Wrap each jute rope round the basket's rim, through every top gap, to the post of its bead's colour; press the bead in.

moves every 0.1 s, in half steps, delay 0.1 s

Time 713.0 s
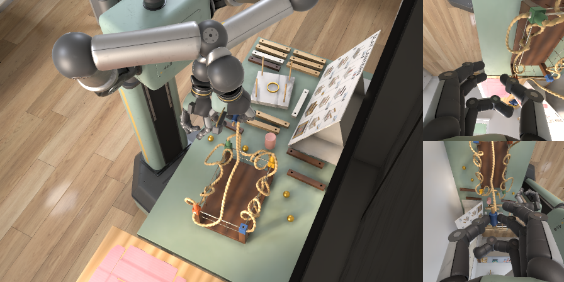C558 R499740418507597522405500532010t500485645i523524647m500513647r477479597e416675413 L466804445479591466585500447023t500521644i523475646m500480647r477522597e545709494

R524538615509496496500
R524536615511496497500
R521534605509496496500
R512522568
R503506526
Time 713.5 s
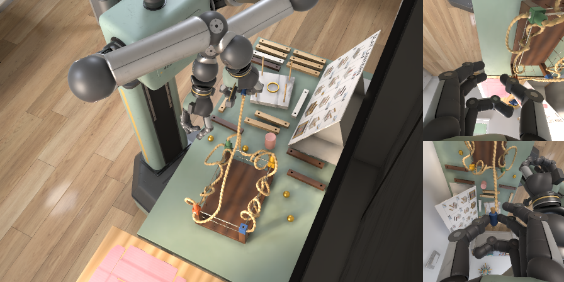C558 R505750446508596529404500527010t500485645i523524647m500513647r477479597e423684405 L466804445479591466585500447023t500521644i523475646m500480647r477522597e545709494

R498498506502500499500
hold
hold
hold
hold
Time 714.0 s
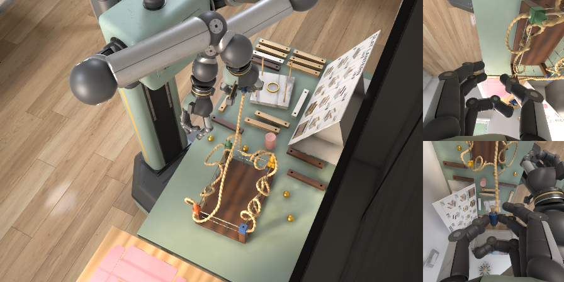C558 R505750447509595530404500528010t500485645i523524647m500513647r477479597e423685404 L466804445479591466585500447023t500521644i523475646m500480647r477522597e545709494

hold
hold
R495550488e503518482
R493600473500502500500e504542462
R489620464502504501500e504554454
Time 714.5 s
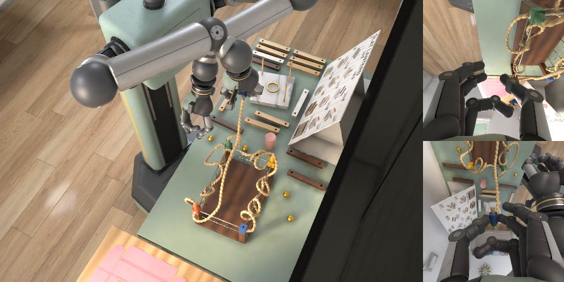C558 R505758445508595529404500528010t500485645i523524647m500513647r477479597e423686402 L466803446479591465585500447023t500521644i523475646m500480647r477522597e545709494

R488616461500504500500
R481610455500504500500
R476600446500506500500
R469586433501506498500
R461580423501506498500 L498498501
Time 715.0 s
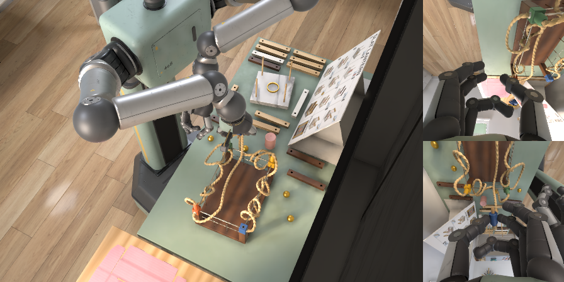C558 R500787432509595530405499532010t500485645i523524647m500513647r477479597e422701390 L466804445479591465585500447023t500521644i523475646m500480647r477522597e545709494

R456568419501506498500e454538473 L499496489
R454560419502506501500 L501492475499500502500
R452544425502506499500 L502484447498500501500
R452532435501506498500 L503476422496500501500
R450524439501506498500 L502474411495500503500
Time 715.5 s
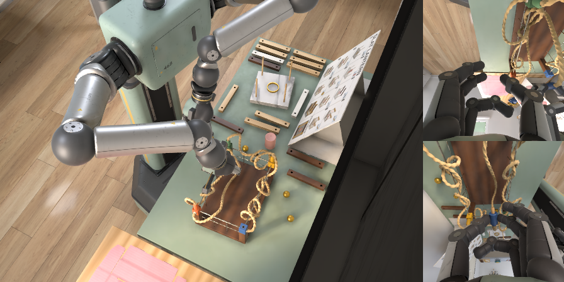C558 R488804410513594532407500537010t500485645i523524647m500513647r477479597e408712382 L466801436478591465585500447023t500521644i523475646m500480647r477522597e544710493

R452522441502506501500e450540486 L503474414
R470512465e474530491 L504484449
Re495510496
hold
hold
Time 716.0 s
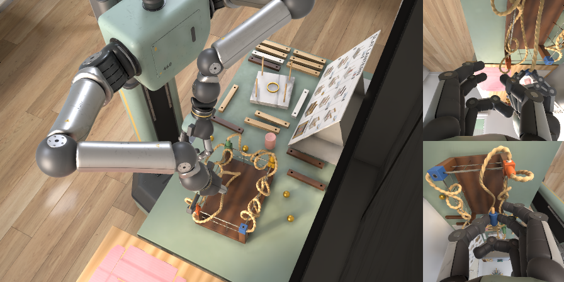C558 R480808400514593533408500540010t500486645i523524647m500513647r477479597e397719380 L466797421477590463585500447023t500521644i523475646m500480647r477522597e541710490

R501498504
hold
R500500500 L498500499
R500500500 L498500501
R502498501
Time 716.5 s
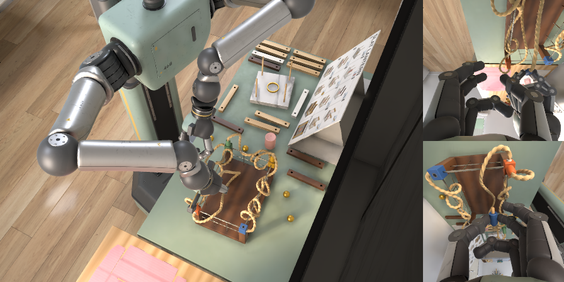C558 R480808400514594532408499540010t500485645i523524647m500513647r477479597e397719380 L466797421477590463585500447023t500521644i523475646m500480647r477522597e541710490

hold
hold
R499498504
L499498502t500495500i500505500m500504500
hold
Lm500503500
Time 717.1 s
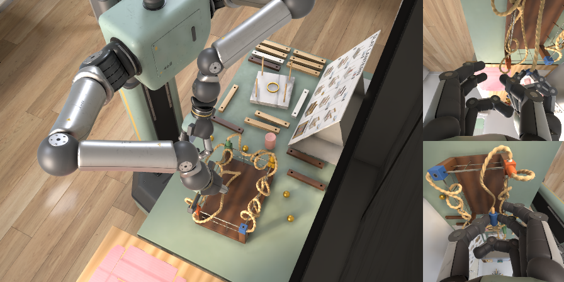C558 R481808400514594532408499540010t500485645i523524647m500513647r477479597e398719380 L466797421477590463585500447020t500519644i523477646m500482647r477522597e541710489

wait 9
L501498504
hold
L501498504
L501498504
hold
L508500502498498501500
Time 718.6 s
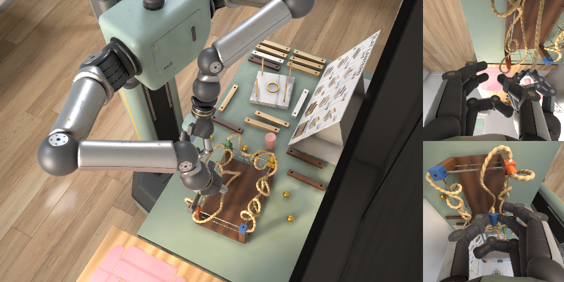C558 R481808400514594532408499540010t500486645i523524647m500513647r477479597e398719380 L466797422477590463585500447015t500516644i523480646m500484647r477522597e541710490

L548510490495488503500
L591524479492478506500e551528539
L595532470490478506500
L576532465493482504500
L536530460496490501500
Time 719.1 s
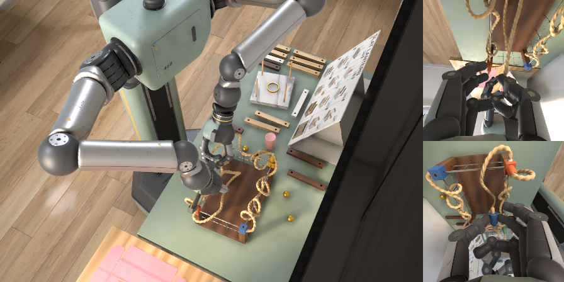C558 R481808400514594532408499540010t500485645i523524647m500513647r477479597e398719380 L483803416479587455591501459015t500516644i523480646m500484647r477522597e549715496

L505528460
L492516477
hold
L501498504
hold
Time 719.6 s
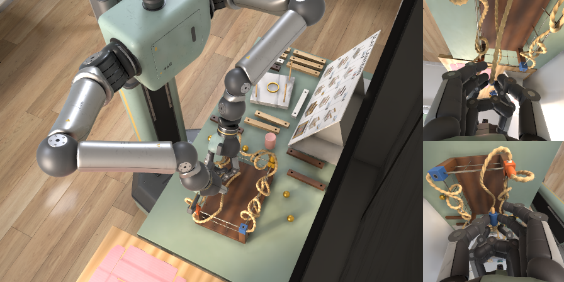C558 R480808400514594532408500540010t500486645i523524647m500513647r477479597e397719380 L485808409481586454592500462015t500516644i523480646m500484647r477522597e549721493

hold
hold
Lt500494500i500515496m500512497
hold
Li500515496m500510498
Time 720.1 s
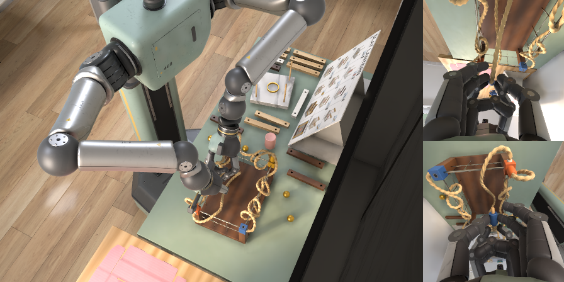C558 R481808400514594532408499540010t500485645i523524647m500513647r477479597e398719380 L486808409481586453593500462008t500514644i523486645m500488646r477522597e549721493

Li500509497
Lt500497500
Li500503499
hold
hold
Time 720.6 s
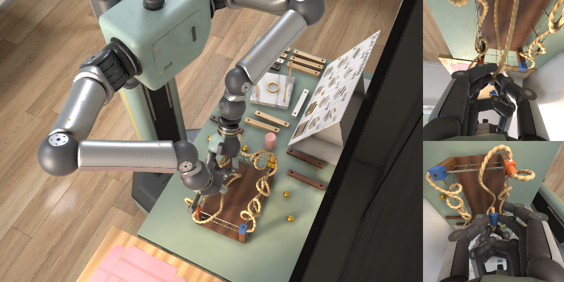C558 R481808400514594532408499540010t500485645i523524647m500513647r477479597e398719380 L486808409481586453593500462004t500512646i523498642m500491646r477522597e549721493

hold
Rt500490500m500506500
Rt500492499m500505499
Rt500493498
Rt500492499m500506500
Rt500497501
Rt500499501m500503501
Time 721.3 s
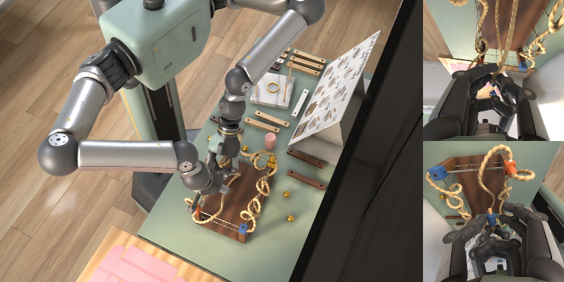C558 R481808400514594532408499540023t500478644i523524647m500518646r477479597e398719380 L486808409481586453593500462004t500512646i523498642m500491646r477522597e549721493

Rm500501500
hold
hold
hold
hold
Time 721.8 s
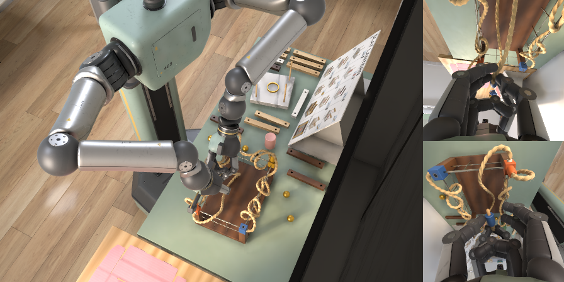C558 R481808400514594532408499540027t500477645i523524647m500521646r477479597e397719380 L486808409481586453593500462004t500512646i523498642m500491646r477522597e549721493

R501498504
hold
hold
R499498504
hold
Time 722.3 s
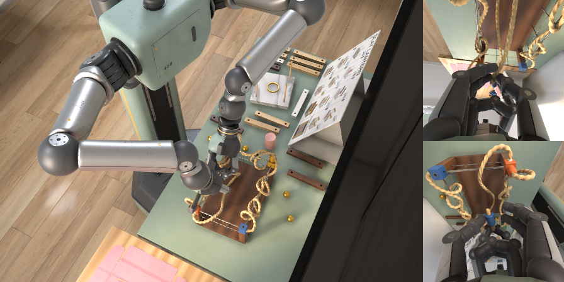C558 R481808400514594532408499540027t500477645i523524647m500521646r477479597e398719380 L486808409481586453593500462004t500512646i523498642m500491646r477522597e549721493

hold
R486486469 L504504509503502503500
R470480436502500499500e473510499 L507514512507502506500
R460506412505502497500 L509532507512506509500
R456544403507502498500 L507546496517510513500
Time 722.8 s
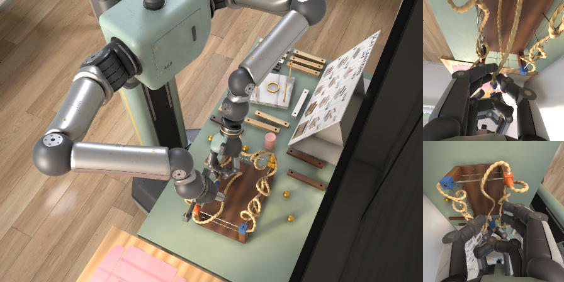C558 R477806391515593534408500540027t500477645i523524647m500521646r477479597e394720380 L486810411478587457592504461004t500512646i523498642m500491646r477522597e550722494

R460568412508500500500e505540489 L503556490519510514500
R469580431508500502500e518546486 L499558487519510514500
R477590454507500504500e533550486 L495558488517510513500
R485592471509500507500e545556486 L492558485515508512500
R491576487509500507500 L489558487512506509500
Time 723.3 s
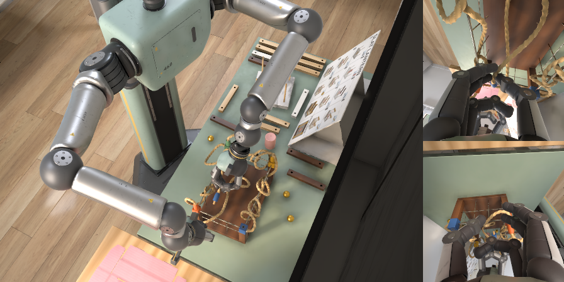C558 R467830371513590543409494540027t500477645i523524647m500521646r477479597e398734376 L486828407462590477586525455004t500512646i523498642m500491646r477522597e547736486

R497550497505500504500 L487548488507504506500
R499524502 L491528495
L498506501
hold
R499496504
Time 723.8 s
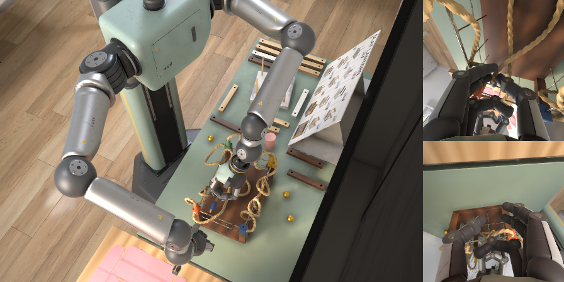C558 R467837370511589545409491540027t500477645i523524647m500521646r477479597e401738375 L484835405459589481584528454004t500512646i523498642m500491646r477522597e544741482

hold
hold
hold
hold
R507506519503496503500 L493500488499502502500
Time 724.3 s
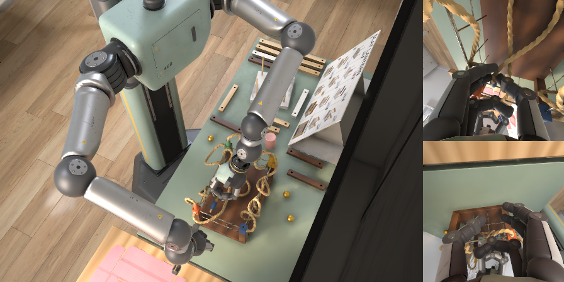C558 R467837370511589545409491540027t500477645i523524647m500521646r477479597e401738376 L484835405459589481584528454004t500512646i523498642m500491646r477522597e544741482

R516514531507490504500 L485502471
R519512536 L481508464499506504500
R517504536 L484510460497506503500
R515500537 L483510462493498502500
R513496535 L482506468492492500500
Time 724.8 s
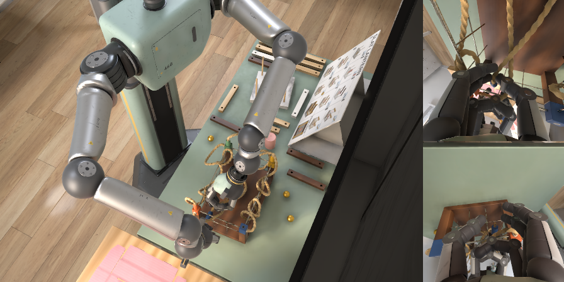C558 R471839377508587548407488536027t500477645i523524647m500521646r477479597e405740375 L480837396456588481582530451004t500512646i523498642m500491646r477522597e538744477

R508496523 L490502483494494500500
hold
hold
hold
hold
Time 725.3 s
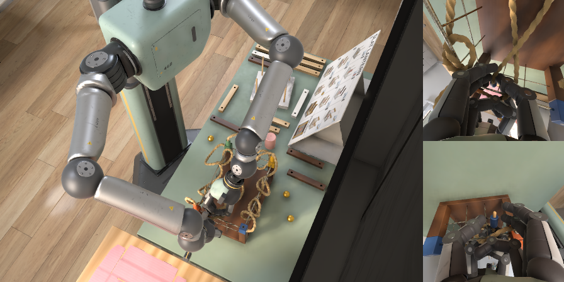C558 R472839381508587548407489536027t500477645i523524647m500521646r477479597e405740375 L478838392457587477583529453004t500512646i523498642m500491646r477522597e536746475

hold
R503498513499508502500
R506500522500516506500 L501498502
R503500519501512504500
hold
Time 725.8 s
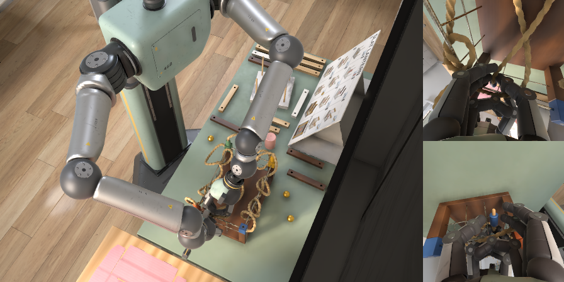C558 R473839383509587548410486542026t500477645i523524647m500520646r477479597e404741375 L478838392457587477583529453004t500512646i523499642m500491646r477522597e536746475

R500500506500502500500
hold
hold
R500500508
R502500509
R502500509
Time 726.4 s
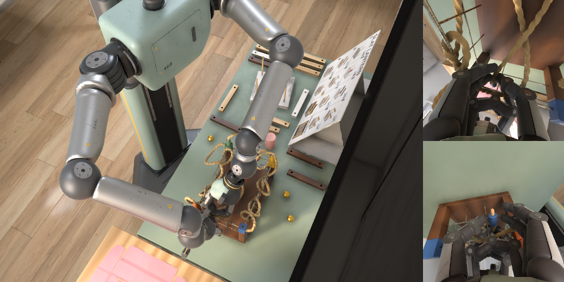C558 R473840384509587548411486543026t500477645i523524647m500521646r477479597e403741375 L479838392457587476583529453004t500512646i523499642m500491646r477522597e536746476

hold
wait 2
Rt500507500m500494500
hold
hold
Rm500493499
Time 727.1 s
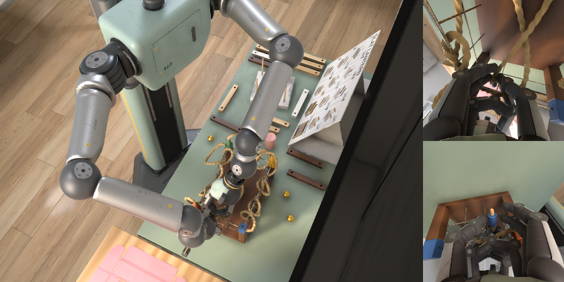C558 R473840384509587548411486543020t500481645i523524647m500519646r477479597e403741375 L478838392457587476583529453004t500512646i523499642m500491646r477522597e536746476

Rm500493499
Rm500493499
Rm500493499
Rm500493499
Rt500502501m500493499
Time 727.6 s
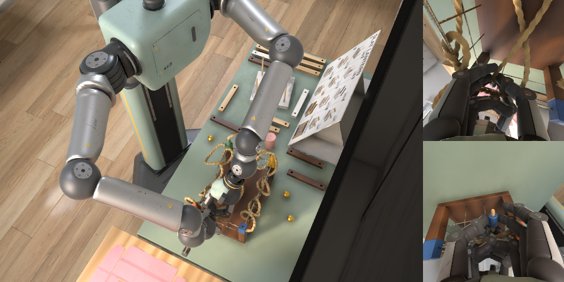C558 R473840384509587548411486543012t500483645i523524647m500513646r477479597e403741375 L479838392457587476583529453004t500512646i523499642m500491646r477522597e536746476

Rt500503500m500493498
Rt500505500m500493498
Rt500506498
Rt500507497 Lt500504499i500489505m500493500
Li500484505
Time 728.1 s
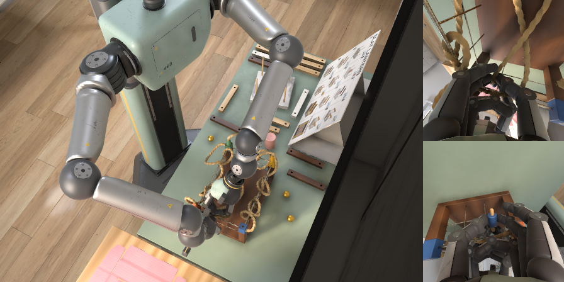C558 R473840384509587548411486543010t500483646i523524647m500511647r477479597e403741375 L479838392457587476583529453004t500512646i523499642m500491646r477522597e536746476

Li500485504
Li500490502
hold
Li500497500
hold
hold
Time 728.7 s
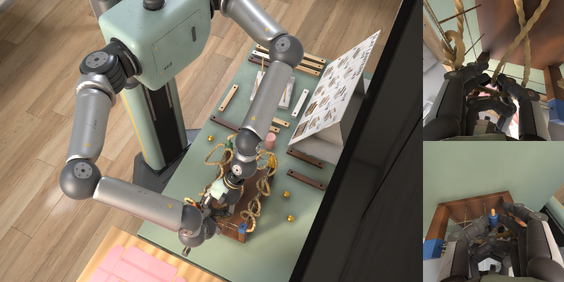C558 R473840384509587548411486543009t500485645i523524647m500512647r477479597e403741375 L479838392457587476583529453014t500516645i523482646m500484646r477522597e536746476

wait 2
R493494479 L507478519e512482509
R489488458494496500500 L515454537499498498500e532462526
R493468450474482495500 L519428553494492492500e547444542
R503448457454466487500 L512416561489488487500
R513428462442456484500 L505410566488492482500
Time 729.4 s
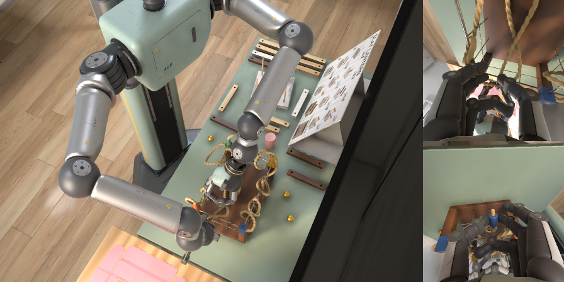C558 R472836375508592538407494536009t500485645i523524647m500512647r477479597e403738375 L482827399461588472586524455014t500516645i523481646m500484646r477522597e542739481

R517420467436452484500 L498418562490498483500
R524410473434450484500e475440514 L491428554492502485500
R532400476432448483500 L489434549492508485500
R536394481436452484500 L486444544494512486500
R537388485438454483500 L484454537495512488500
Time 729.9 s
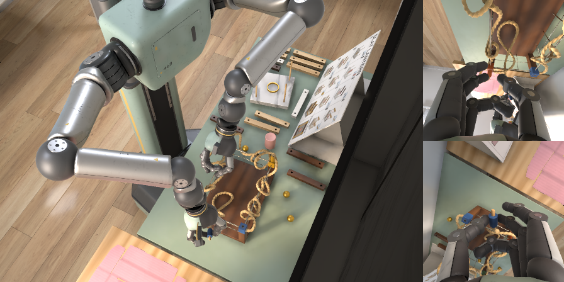C558 R479812365518597484402516486009t500485645i523524647m500512647r477479597e396723379 L481807414474589464588506453014t500516645i523481646m500484646r477522597e549722492

R536388489448460486500 L486468527496510493500
R534388489456466488500e483464516 L491478518497506495500
R536390491461472489500e489464516 L497490510
R535392493467476491500e494470515 L498496506
R533394493471478494500e492472514
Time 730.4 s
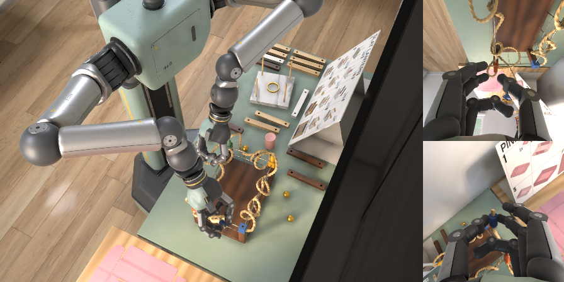C558 R490779361541578453417512446009t500485645i523524647m500512647r477479597e389712384 L478801419477590463585500448014t500516645i523481646m500484646r477522597e548714494

R529398493473480493500
R517436498483486495500
R506476502
hold
hold
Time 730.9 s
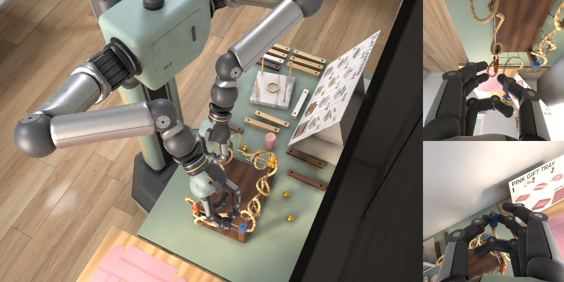C558 R494765359549570448423506437009t500485645i523524647m500512647r477479597e387709386 L478801419477590463585500448014t500516645i523481646m500484646r477522597e548714494

hold
hold
hold
hold
hold
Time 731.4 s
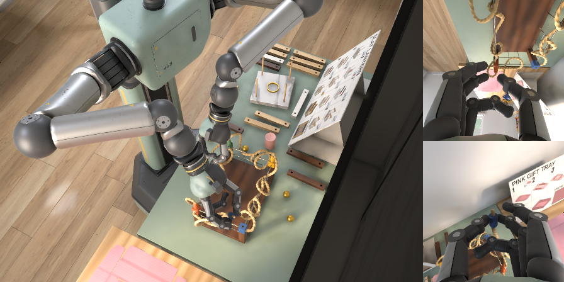C558 R494765359549570448423506437009t500485645i523524647m500512647r477479597e387709386 L478801419477590463585500448014t500516645i523481646m500484646r477522597e548714494

hold
hold
hold
hold
R506476493
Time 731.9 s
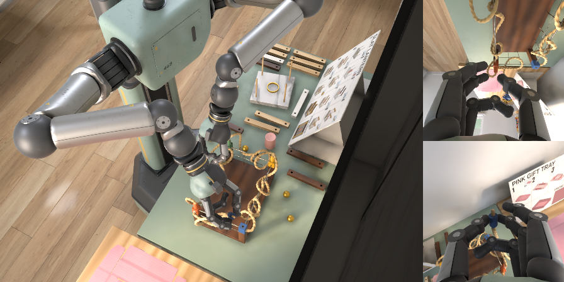C558 R494766359549570448423507437009t500485645i523524647m500512647r477479597e387709386 L478801419477590463585500448014t500516645i523481646m500484646r477522597e548714494

R515456483
R518446480
R518446480
R516448480
R514452481
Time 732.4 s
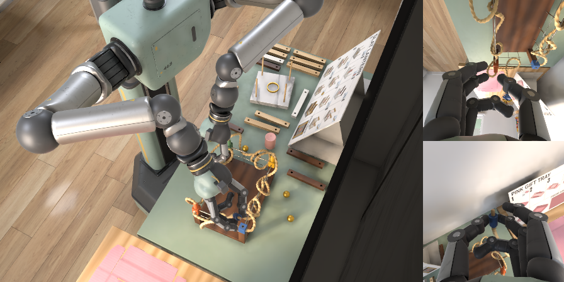C558 R498754354549570448423507437009t500485645i523524647m500512647r477479597e390705387 L478801419477590463585500448014t500516645i523481646m500484646r477522597e548714494

R509468490499500502500
hold
R501498504500500500500
hold
R499498504
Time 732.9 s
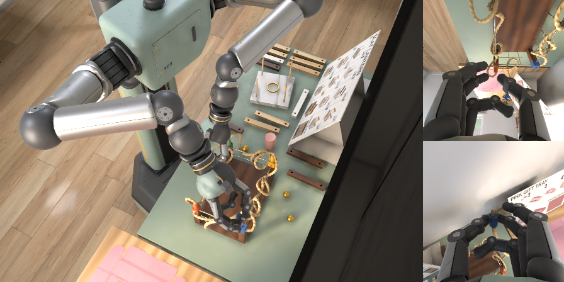C558 R500749351548571448423506437009t500485645i523524647m500512647r477479597e392703388 L478801419477590463585500448014t500516645i523481646m500484646r477522597e548714494

hold
hold
R510482501499500502500e515484506
R521468500497498503500e528474512
R525460499497498503500
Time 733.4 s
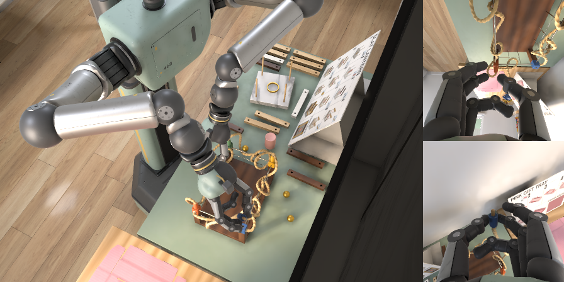C558 R502746351548571448423505436009t500485645i523524647m500512647r477479597e395700389 L478801419477590463585500448014t500516645i523481646m500484646r477522597e548714494

R523464498497498503500
R515476500
hold
hold
hold
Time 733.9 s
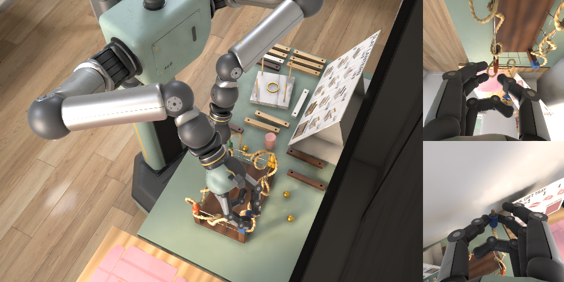C558 R505742350547571448424503435009t500485645i523524647m500512647r477479597e398697391 L478801419477590463585500448014t500516645i523481646m500484646r477522597e548714494

hold
hold
hold
hold
hold
R517506550516510502500e539476515 L486498529e499490504
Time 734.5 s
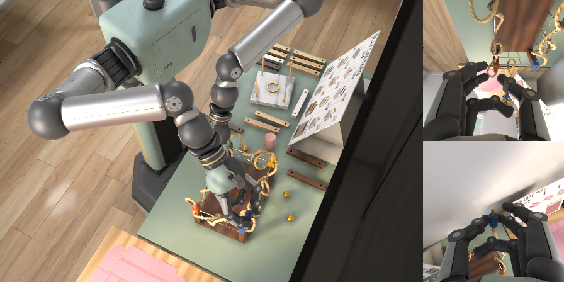C558 R505742350547571448424503435009t500485645i523524647m500512647r477479597e398697391 L478801419477590463585500448014t500516645i523481646m500484646r477522597e548714494

R538514597532522505500e572448539 L473498555501502498500
R546512620536526506500e585438552 L469498568
R544514620536526506500e580454549 L469498566
R538524612538524506500e573468543 L470498556502500501500
R533536605538524506500e568484531 L474500543
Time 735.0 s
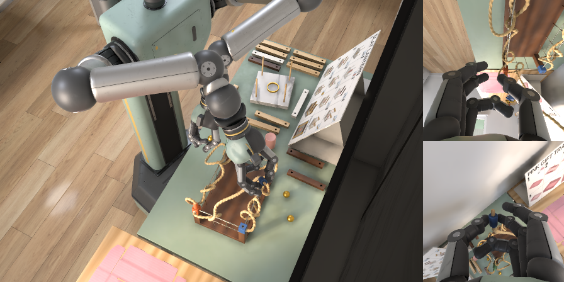C558 R516747379533587465411516457009t500485645i523524647m500512647r477479597e417685402 L471801434477590463585500447015t500516645i523481646m500484646r477522597e547711496

R527546599534522505500e559498518 L482500528
R522556600532520505500e550502514 L488500520
R518564600532520505500e545512504 L494498513501500498500
R515568597530520504500
R512574599530520504500
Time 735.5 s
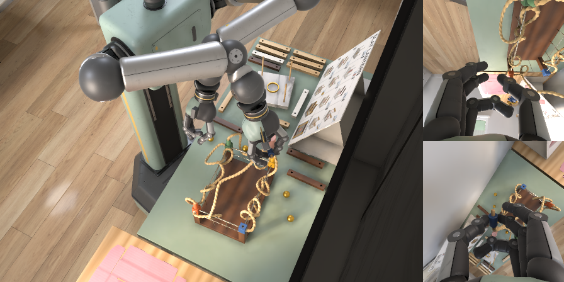C558 R521761403524596484404521479009t500485645i523524647m500512647r477479597e428685405 L468801438478591464585500447015t500516645i523481646m500484646r477522597e546709496

R511566588528518504500
R507542556518510503500
hold
hold
R497496503500500500500
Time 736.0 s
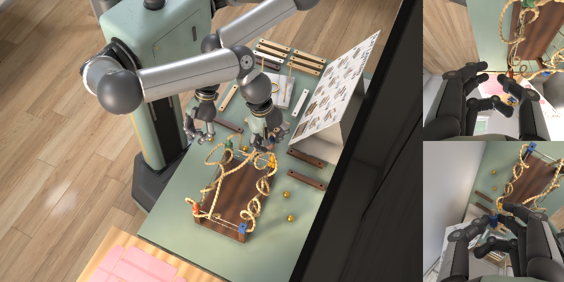C558 R523773418521598497402521492009t500485645i523524647m500512647r477479597e436692402 L468801438478591464585500447015t500516645i523481646m500484646r477522597e546709496

hold
L499500502
hold
R500500500
L498500501
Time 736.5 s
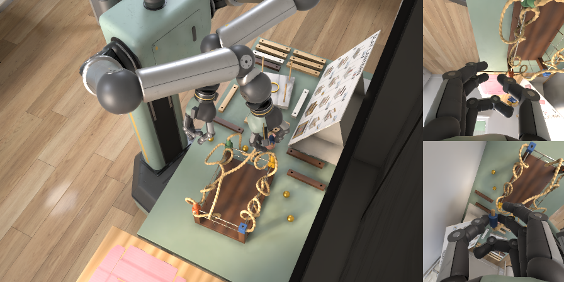C558 R523773418521598497402520493009t500485645i523524647m500512647r477479597e436692402 L468801438478591464585500447015t500516645i523481646m500484646r477522597e546709496

hold
hold
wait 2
R475548493520514503500
R452598485538526506500
R436616468546530506500
